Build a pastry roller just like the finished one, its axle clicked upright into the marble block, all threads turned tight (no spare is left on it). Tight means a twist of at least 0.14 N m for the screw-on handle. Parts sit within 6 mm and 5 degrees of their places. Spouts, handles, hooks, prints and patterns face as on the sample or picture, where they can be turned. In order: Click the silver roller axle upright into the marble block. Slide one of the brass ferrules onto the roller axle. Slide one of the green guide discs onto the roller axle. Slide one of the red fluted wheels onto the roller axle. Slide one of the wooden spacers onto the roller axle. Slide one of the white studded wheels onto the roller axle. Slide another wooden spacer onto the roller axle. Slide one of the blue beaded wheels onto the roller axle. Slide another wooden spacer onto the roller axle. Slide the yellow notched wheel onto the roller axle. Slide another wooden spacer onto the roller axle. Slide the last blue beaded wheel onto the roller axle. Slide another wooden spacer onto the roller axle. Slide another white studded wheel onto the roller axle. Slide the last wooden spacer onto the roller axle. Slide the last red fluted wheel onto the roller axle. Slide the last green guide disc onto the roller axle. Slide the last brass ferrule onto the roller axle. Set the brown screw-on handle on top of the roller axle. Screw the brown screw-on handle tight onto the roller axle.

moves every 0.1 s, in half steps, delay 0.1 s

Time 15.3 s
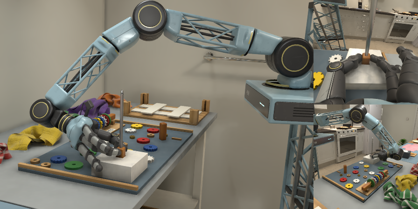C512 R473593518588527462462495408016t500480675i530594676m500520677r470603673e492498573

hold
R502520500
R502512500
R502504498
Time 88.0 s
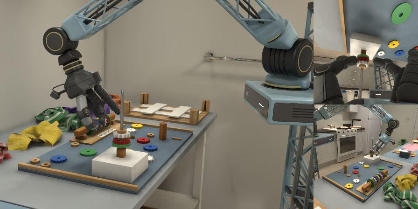C512 R456577523541591492516502599045t500463660i530620661m500532661r470620661e527456512

R429544526502476530500t500494508r500503497
R429546526502476530500t500497503i500501499r500501499
R429546526500476532500t500499500r500501499
R429546526500476532500t500501498
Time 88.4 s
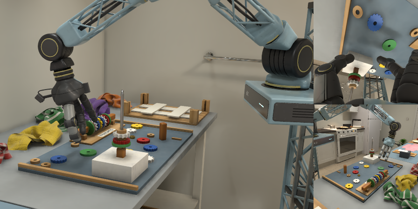C512 R440587529523597498498503600063t500455670i530624658m500542670r470624657e523461514

R431546524500476530500t500502497e486518502
R442548520500480526500t500503497
R456550516501486522500t500501499
R475546510502492514500
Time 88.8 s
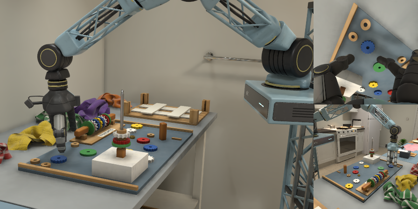C512 R426597534505600500481501598062t500457668i530625657m500542670r470625657e519465515

R490536503
R500520502
R502506502
hold
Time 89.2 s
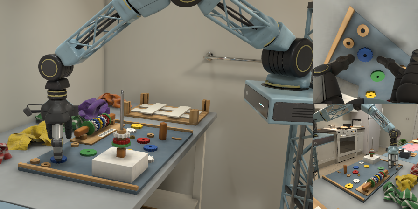C512 R424604534501600501479500598062t500457668i530625657m500542670r470625657e517469516

hold
R500512498t500502497m500498497
R498524498t500505493m500494493
R498526498t500504493m500495493
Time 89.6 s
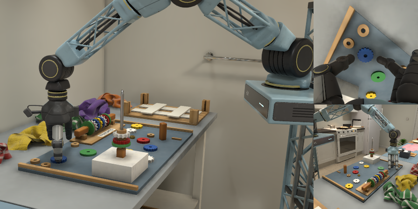C512 R424605534501600501479500598059t500458667i530625657m500540669r470625657e517469515

R500518500t500503495m500495493
R502510500t500501497m500496496
R502508500t500501498m500496498
Rt500501498m500496499
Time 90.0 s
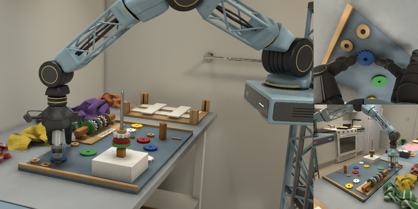C512 R424609534500600501479500598048t500462660i530625657m500534661r470625657e515472515

R500502500t500502499m500495500
Rt500503500m500500499
Rt500500501
R502498500t500501501i500499501m500497499r500499501
R500496500t500502500i500495504m500493498r500494505
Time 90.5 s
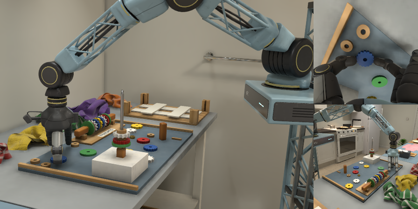C512 R424609534500600501479500598044t500464658i530625657m500532660r470625657e515472515

R500494500i500493506r500493506
R500492500i500493506r500492506
R500488502t500503499i500492506m500495499r500492506
R500482502t500504498i500492506m500494498r500492506
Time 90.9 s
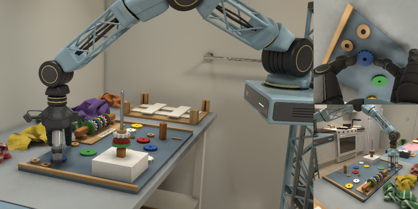C512 R424608534500600501479500598042t500464659i530619662m500529660r470618662e515471515

R502468500i500492506m500493498r500492505
R508452497498502500500t500505498i500492505r500492505
R521430493500506500500i500493504r500492505
R539416489500510500500i500495503m500492497r500492505e552438481
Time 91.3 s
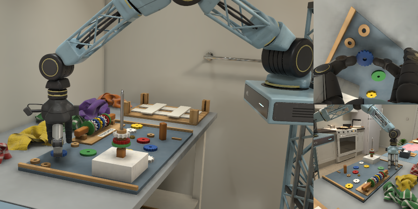C512 R424602533500600500480500598042t500464659i530609669m500529660r470608669e518467516

R554410482500514500500i500494503r500492505
R560412480500516500500i500494503r500493504
R562412481502516498500
R562412479502516498500i500495502r500498501
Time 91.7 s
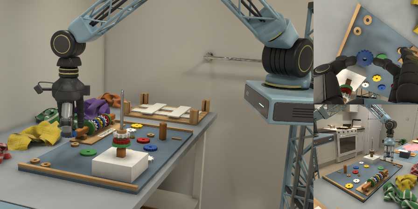C512 R435583530499600500489500599042t500464659i530601673m500529660r470599675e531452512

R562412479500516498500i500495502r500499500
R562412479500516498500
R562412481502516498500e580444491
R564412479502516498500i500498501r500498501e580448493
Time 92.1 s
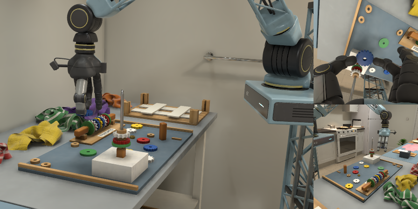C512 R448564526499600499501501600042t500464659i530596675m500529660r470597676e547437511

R563412477500516498500e581448501
R562414481500516498500
R566426481502516498500
R565442477502516498500
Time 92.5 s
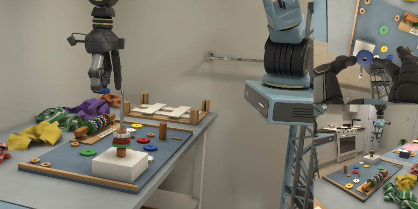C512 R461546522499600499513501599042t500464659i530594676m500529660r470595676e565425511

R560476480500514498500
R550506485500510498500
R531522490
R513522494
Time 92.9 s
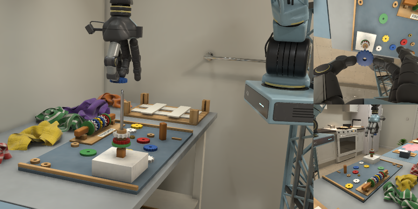C512 R474540518500600500524501597042t500464659i530594676m500529660r470595677e577418513

R504516499
hold
hold
hold
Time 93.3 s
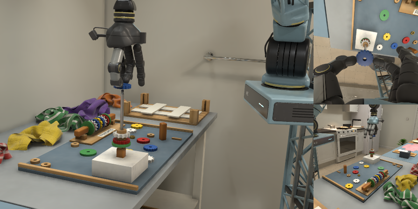C512 R476543517500600500524500597042t500464659i530594676m500529660r470595677e577419512

hold
R500504502
R500510502
R500518502
R500524500
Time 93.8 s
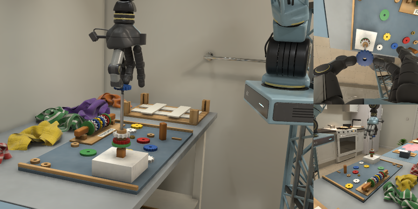C512 R476545517500600500524500597042t500464659i530594676m500529660r470595677e577419512

R500528500
R498532502499502494500
R498536502496504486500
R496542501493504477500
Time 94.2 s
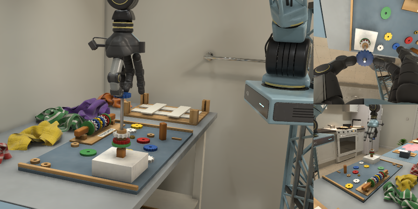C512 R476551517503600499525500597042t500464659i530594676m500529660r470595677e574422510

R496546503490504469500
R496550503489504465500e406560491
R496550503489504463500
R496550503489506463500
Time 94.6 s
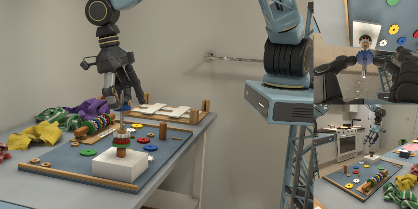C512 R476561517526596493527500596041t500464659i530594676m500529660r470595677e557431508

R496548503489506467500
R496544503490504475500
R498538500494502483500
R498532500
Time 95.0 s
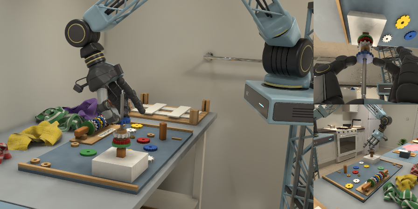C512 R476571518546588486531500595041t500464659i530594676m500529660r470595677e540444509

R500524500
hold
R500504502
hold
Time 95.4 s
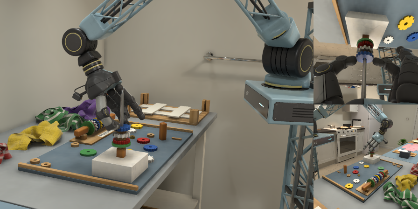C512 R475575518547587485531500595041t500464659i530594676m500529660r470595677e536448509

hold
R500500500t500504498m500494498
R500498500t500501499m500498499
Rt500500501m500501500
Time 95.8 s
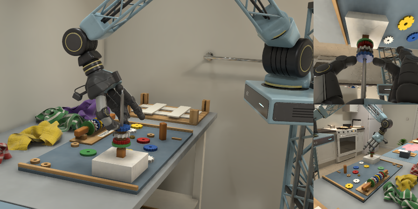C512 R475575518547587485531500595041t500464659i530594676m500529660r470595677e536448509

R498498500t500499502
R483492506m500502500
R466488515t500496505i500511494m500506501r500511494
R456484530500504500500t500496507i500517491m500509506r500517491e476516513
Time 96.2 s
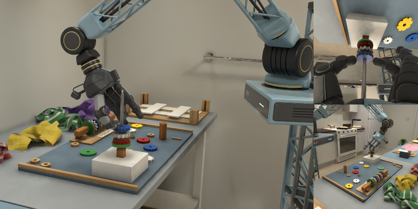C512 R473573518547587485531500595044t500463660i530594676m500530660r470595677e535449510

R460486546503508504500t500497504i500517491r500519489
R485496567507512507500t500499500i500516490r500516489
R514508583510518511500t500501497i500514489r500512491
R533516590510522513500i500511491r500510492
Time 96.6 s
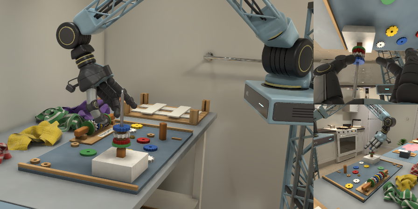C512 R467572530543589485537498593056t500460665i530615665m500538666r470616664e531450513

R539518591510522513500t500500498e520470511
R539520593512522512500t500499500r500503497e518474510
R539520593512522512500e516476512
R541518593512522512500i500501499e512478512
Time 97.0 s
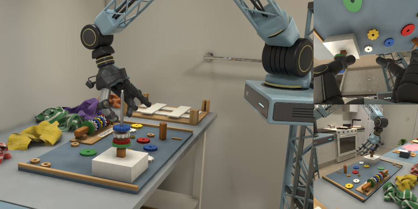C512 R475576550532593484553496585055t500460663i530624658m500539666r470623658e535444517

R539518593512522512500r500504497e510480515
R539520593512522514500e506484517
R539520593514522512500r500503497
R539520593514522512500
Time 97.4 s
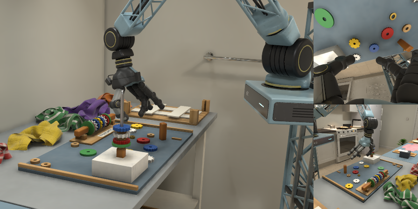C512 R483581570520597487567496574056t500459664i530625657m500539666r470625657e536439521

R539520591512522512500
R539520593512522512500
R539520591512522512500e490496528
R536524586512522512500
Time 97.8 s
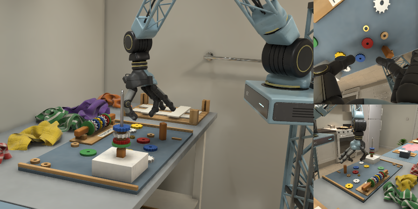C512 R491585590509599493579497562056t500459664i530625657m500539666r470625657e535437528

R533530578512520511500
R525536561509514509500
R518544540507510505500
R512550525505506503500
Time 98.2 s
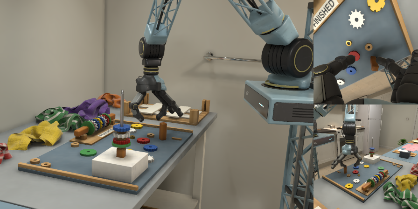C512 R497592606501600498586500551056t500459664i530625657m500539666r470625657e531437536

R506552515
R503546508502502502500e469528510
R500536502
R500518498
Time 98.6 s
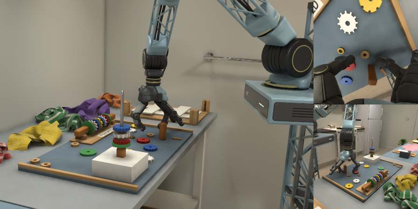C512 R499603608500600500587500549056t500459664i530625657m500539666r470625657e523443540

hold
hold
R500500498
hold
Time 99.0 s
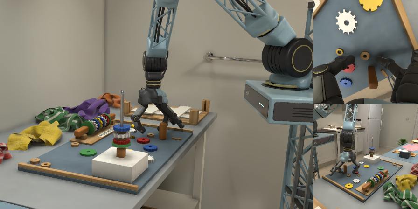C512 R499604608500600500587500548056t500459664i530625657m500539666r470625657e522444541

hold
R500504500t500504495m500496495
R498510500t500505494m500495494
R498512500t500505495m500495495
R500510500m500496498
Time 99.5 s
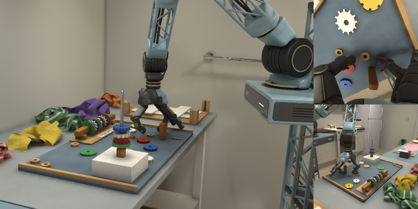C512 R498605608500600500587500549049t500462660i530625657m500535662r470625657e521445541

R500510500m500495500
R500508502t500501500m500495500
R500508502t500502501m500495500
R500506500m500495500
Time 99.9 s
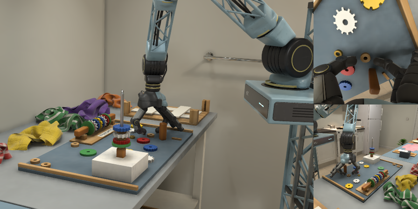C512 R498608608500600500587500548041t500465657i530625657m500530660r470625657e520446542

R500506500t500503500m500495500
R500504500t500506500m500495500
R500504500t500506500m500495500
R500504500t500505500m500495500
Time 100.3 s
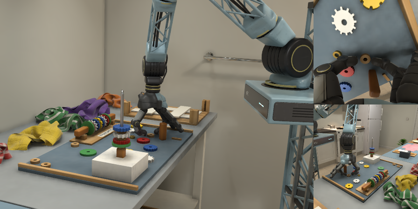C512 R498609608500600500587500548033t500468658i530625657m500524660r470625657e519447542

R500504500t500504500m500495500
Rt500504500m500495500
Rt500500499m500499499r500499501
Rt500501499i500496504m500496498r500495504
R500500500t500502498i500493506r500493506
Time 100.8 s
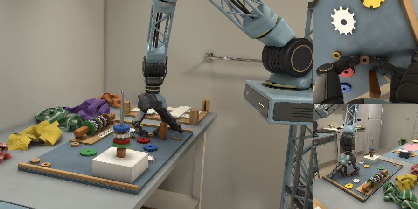C512 R498609608500600500587500548024t500473659i530625657m500519661r470625657e519447542

R500496500t500504499i500493506m500494498r500493506
R500494500i500492506r500492506
R500492500i500492506r500492506
R500488500i500492506m500495498r500492506
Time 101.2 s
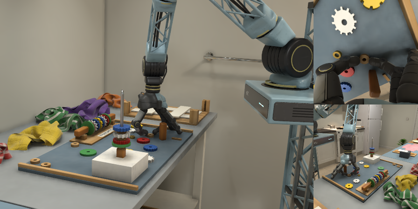C512 R498609608500600500587500548021t500473658i530617663m500518660r470617663e519447542

R502484500t500504498i500492505r500492505
R500470498i500493504r500492505
R497454492500498500500i500495503
R494438473500492500500i500494503r500494503e545464463
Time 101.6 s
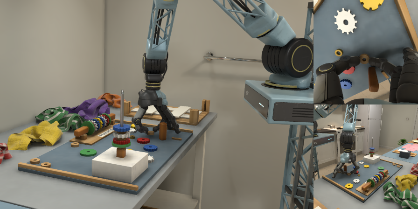C512 R498605608500600500587500549021t500473658i530607670m500518660r470607670e522444541

R489428451500486500500e562458449
R483424436500482498500
R482426428500480498500i500498501m500494498r500498501
R482428426500478500500
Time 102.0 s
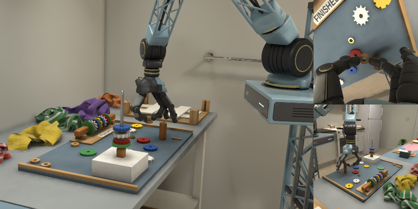C512 R496590599500600500583500556021t500473658i530601673m500518660r470601673e535435532

R481428424500478500500
R481428424500480498500
R479428424500480498500e572472464
R479428422498478500500e571472470
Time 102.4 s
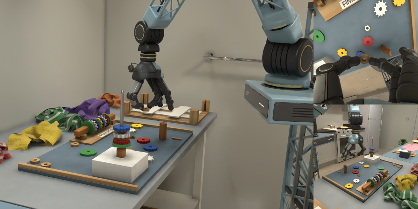C512 R492574583500600501573500568021t500473658i530601673m500518660r470600674e551426523

R481428424498478500500e568474478
R479428424500478500500e565474485
R479428424500478498500e561478489
R481428424500478498500
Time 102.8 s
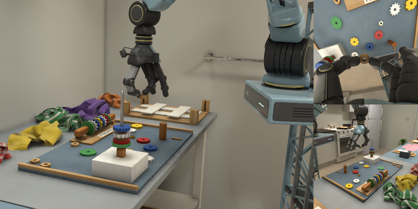C512 R488559567499600500561500579021t500473658i530601673m500518660r470600674e567420518

R481428424498478500500
R479434422498480500500
R479442420500480498500
R476462413500478498500
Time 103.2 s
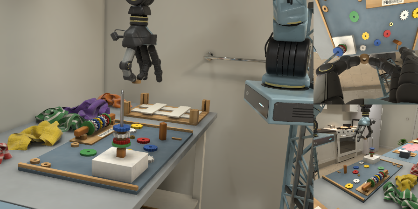C512 R484543550499600500548500588021t500473658i530601673m500518660r470600674e578416517

R477482404498478500500
R476498402498480500500e500518468
R475506405500480500500
R479512420500484500500
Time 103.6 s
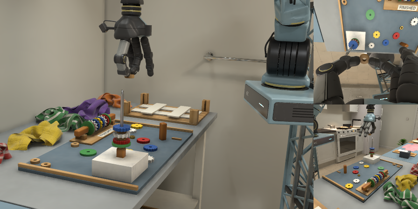C512 R479538531500600500533500594021t500473658i530601673m500518660r470600674e581418512

R486514445498488500500
R492518473
R496520488498496500500
R499514496
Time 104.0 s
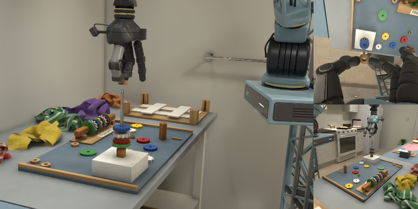C512 R476541518500600501525499597021t500473658i530601673m500518660r470600674e579421507

hold
hold
hold
R501502504
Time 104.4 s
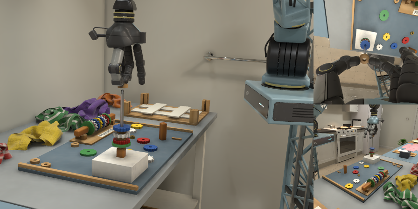C512 R476543517500600500524500597021t500473658i530601673m500518660r470600674e578422507

R501504506
R501510504
R500516500
R498524500
